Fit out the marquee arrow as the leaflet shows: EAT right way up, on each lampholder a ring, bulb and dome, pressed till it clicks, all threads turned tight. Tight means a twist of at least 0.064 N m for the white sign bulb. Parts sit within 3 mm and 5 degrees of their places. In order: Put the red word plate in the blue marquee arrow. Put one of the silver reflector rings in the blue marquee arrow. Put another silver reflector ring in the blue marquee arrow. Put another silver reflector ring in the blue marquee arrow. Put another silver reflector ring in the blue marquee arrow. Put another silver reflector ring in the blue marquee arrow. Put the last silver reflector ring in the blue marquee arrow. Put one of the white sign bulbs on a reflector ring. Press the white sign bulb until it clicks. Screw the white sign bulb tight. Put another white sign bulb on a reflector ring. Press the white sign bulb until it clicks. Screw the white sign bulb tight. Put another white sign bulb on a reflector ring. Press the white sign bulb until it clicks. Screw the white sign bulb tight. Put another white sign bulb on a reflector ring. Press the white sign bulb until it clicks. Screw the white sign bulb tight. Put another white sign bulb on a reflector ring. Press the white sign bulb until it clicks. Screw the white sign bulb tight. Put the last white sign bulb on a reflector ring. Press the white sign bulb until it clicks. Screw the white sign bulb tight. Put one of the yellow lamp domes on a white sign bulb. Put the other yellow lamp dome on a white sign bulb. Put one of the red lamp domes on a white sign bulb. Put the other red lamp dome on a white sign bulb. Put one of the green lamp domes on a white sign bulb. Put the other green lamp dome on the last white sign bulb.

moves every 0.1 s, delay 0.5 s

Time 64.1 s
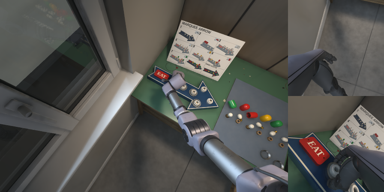C569 R550718367502600501530499596051t516512624i523578625m505578626r488543556l472540550e550638268 L459767142531561427520421443096t515512623i526395624m505394625r484394622l460398603e465640153

Rt499496500i501505500r500497507l500499504
Rr500499505l500499505
R502493499r500500504l500499504
R504486496500501500500l500499504
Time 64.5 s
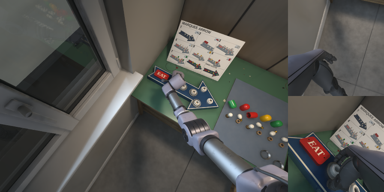C569 R550718367502600501530499596055t516511624i524581626m505581626r488543556l472540551e550638269 L459767142531561427520421443096t515512623i526395624m505394625r484394622l460398603e465640153

R513483489500503500500t500501500r500500502
R522484479500505500500t500501500i500501500
R532488471500507500500t499500500
R537493466500508500500t500499500
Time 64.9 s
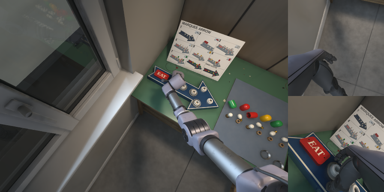C569 R550717367502600501530499596066t515506624i524587626m505588626r489540563l473538556e550638269 L459767142531561427520421443096t515512623i526395624m505394625r484394622l460398603e465640153

R540496464499509500500
R540496464499509500500
R539497464500509500500
R540498463500509500500
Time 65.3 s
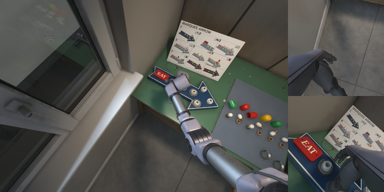C569 R557710360501600501535498594066t515506624i524587626m505588626r489540566l473538559e554643260 L459767142531561427520421443096t515512623i526395624m505394625r484394622l460398603e465640153

R539499464500508500500
R540499464499509500500
R540500464499509500500
R541500464500509500500
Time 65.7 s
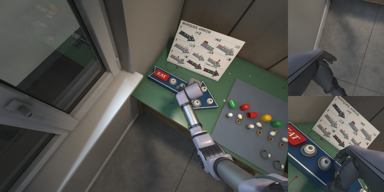C569 R574708345501600501547499588067t515505624i524588626m505588626r489540566l473538559e567648244 L459767142531561427520421443096t515512623i526395624m505394625r484394622l460398603e465640153

R540501464500509500500
R540501463500509500500
R539501464500509500500
R540502463499509500500
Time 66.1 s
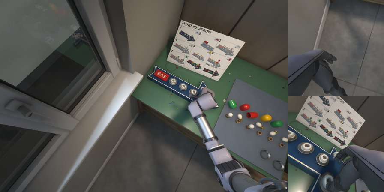C569 R591708329501600500558499581067t515505624i524588626m505588626r489540566l473538559e582648230 L459766142531561427520421443096t515512623i526395624m505394625r484394622l460398603e465640154

R540501464499508500500
R539501465500508500500
R540501464500509500500
R540502463500509500500
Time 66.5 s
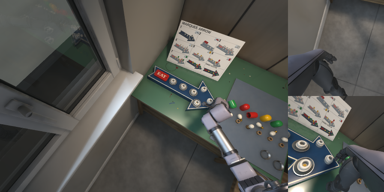C569 R609708314501600501569499573067t515505624i524588626m505588626r489540566l473538559e599642217 L459766142531561427520421443096t515512623i526395624m505394625r484394622l460398603e465640153

R539502464500509500500
R540502463500509500500
R541502463500509500500
R540503464500509500500
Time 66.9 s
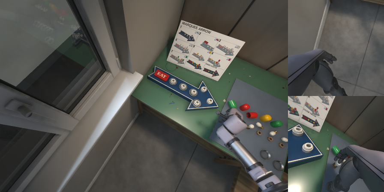C569 R626708298501600500577499563067t515505624i524588626m505588626r489540566l473538559e615629208 L459767142531561427520421443096t515512623i526395624m505394625r484394622l460398603e465640153

R540503463500509500500
R540504463499509500500
R540504464499509500500
R539505465500509500500
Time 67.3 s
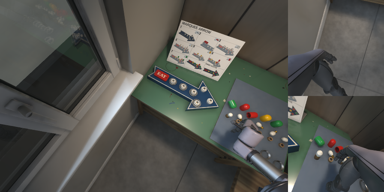C569 R643709282501600501585499553067t515505624i524588626m505588626r489540566l473538559e628614203 L459767142531561427520421443096t515512623i526395624m505394625r484394622l460398603e465640153

R540506463500509500500
R539507463500509500500
R536508466500508500500
R532507470500507499500
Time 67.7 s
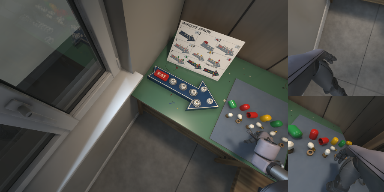C569 R660711267500600500591500541067t515505624i524588626m505588626r489540566l473538559e635603202 L460767142531561427520421443096t515512623i526395624m505394625r484394622l460398603e465640154

R522506480500505499500
R512506489500503500500
R504505496
hold
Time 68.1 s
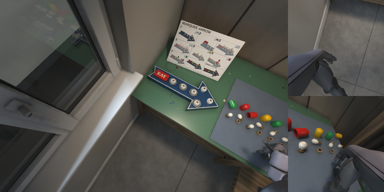C569 R677714251500600500596500528067t515505624i524588626m505588626r489540566l473538559e636599200 L459767142531561427520421443096t515512623i526395624m505394625r484394622l460398603e465640153

R500501500
hold
hold
hold
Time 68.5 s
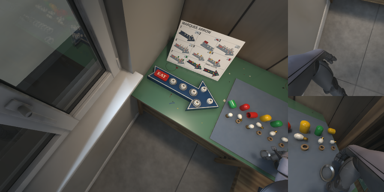C569 R685716244500600501598500522067t515505624i524588626m505588626r489540566l473538559e633603198 L459767142531561427520421443096t515512623i526395624m505394625r484394622l460398603e465640153

R500505502
R500511503
R499517505
R499518505499500500500t500502500i500499500m500498500
R499514504t500505500i500495500m500495500
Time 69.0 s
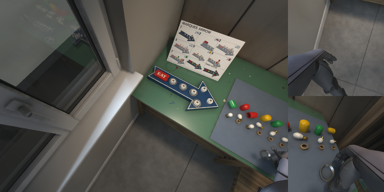C569 R685717243500600500598500522067t515505624i524588626m505588626r489540566l473538559e633604198 L459767142531561427520421443096t515512623i526395624m505394625r484394622l460398603e465640153

R499509502t500509500i499492500m500491500
Rt500511500i499490500m500490500
Rt500511500i499490500m500489500
Rt500501500i499489500m500495500
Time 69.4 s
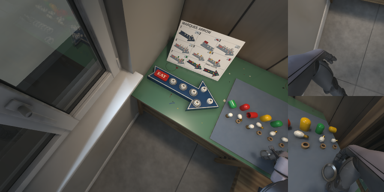C569 R685721245500600500598500522067t515505624i524588626m505588626r489540566l473538559e630610199 L459767142531561427520421442096t515512623i526395624m505394625r484394622l460398603e465640153

Rt500508499i500497499m500496498r500500499l500500499
R499501501t501520497i500494499m500493497r500500497l500500497
Rt502530494i499492498m500490497
R500498501t502527495i499490498m500489497r500500497
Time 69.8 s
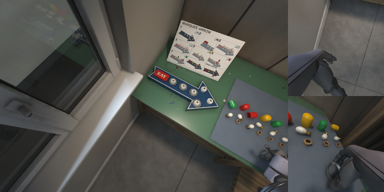C569 R685725246500600499598500522052t515513624i523580626m505580626r489540566l473538559e626615201 L459767142531561427520421443096t515512623i526395624m505394625r484394622l460398603e465640153

R498491502500499500500t503528494i499487497m500485496r500500497l500500498
R495483506500497500500t503527494l500500498
R486480516499494499500i499486498r500500497l500500498
R476481527498491499500i499487498l500501498
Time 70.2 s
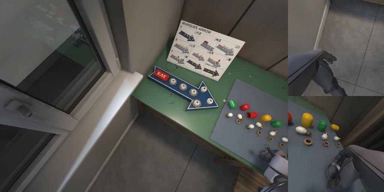C569 R685726246500600500598500522049t515513624i523577625m505578625r489540565l473538558e626615201 L459767142531561427520421443096t515512623i526395624m505394625r484394622l460398603e465640153

R468483536498488500500r500501497l500501498
R467486538498487500500
R465488539497486499500r500501498l500501498
R464490539497485499500
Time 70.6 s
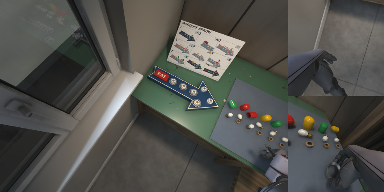C569 R684722247500600500597500524048t515515624i523577625m505578625r489540561l473538555e629611200 L459766142531561427520421443096t515512623i526395624m505394625r484394622l460398603e465640153

R464492540498485499500
R465493540498486499500r500501499l500501499
R465493539498486499500
R464493540498486499500
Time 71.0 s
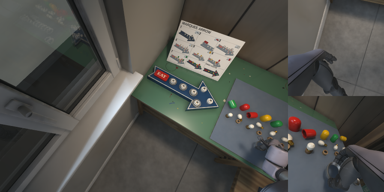C569 R672714261502600497592499539047t515515624i523577625m505578625r488541558l473539553e634603202 L460767142531561427520421443096t515512623i526395624m505394625r484394622l460398603e465640153

R464495539498486499500
R464495539499486498500
R463495540499485498500
R464496539499486498500
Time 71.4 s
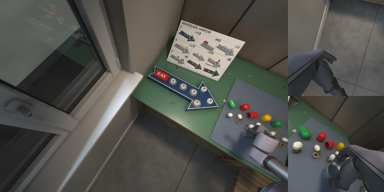C569 R657710277505600494581499558047t515515624i523577625m505578625r488542556l472540551e633607206 L459767142531561427520421443096t515512623i526395624m505394625r484394622l460398603e465640153

R465497539499486498500
R464498539499486498500
R464500539499486498500
R464501539499486498500
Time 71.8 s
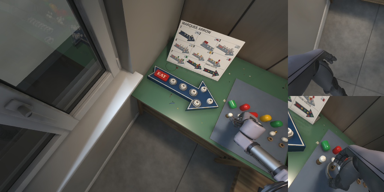C569 R641708295509599492567500574047t515515624i523577625m505578625r488543556l472540551e627618210 L460767142531561427520421443096t515512623i526395624m505394625r484394622l460398603e465640153

R468503535499487498500
R474504529499489498500
R482505520500493498500
R490505510500496499500
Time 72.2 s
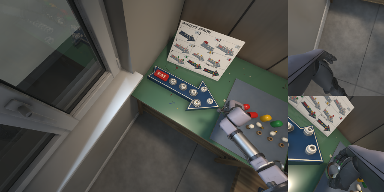C569 R626706311514599493550500587047t515515624i523577625m505578625r488543556l472540551e615631217 L459767142530561427520421442096t515512623i526395624m505394625r484394622l460398603e465640153

R497504502
R500503500
hold
hold
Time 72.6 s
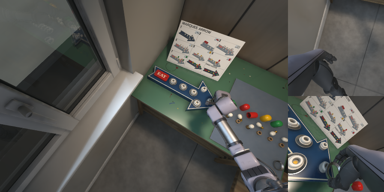C569 R612708326518598494533500594047t515515624i523577625m505578625r488543556l472540551e601641227 L459767142530561427520421442096t515512623i526395624m505394625r484394622l460398603e465640153

hold
R500503501
R499505501
R498507502
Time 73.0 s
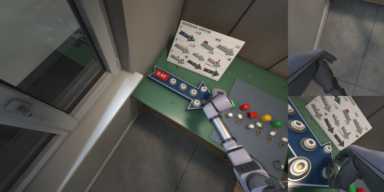C569 R610709329519598494529500596047t515515624i523577625m505578625r488543556l472540551e597642229 L460767142531561427520421443096t515512623i526395624m505394625r484394622l460398603e465640153

R499508502
R499508501
R500507500
R502505499
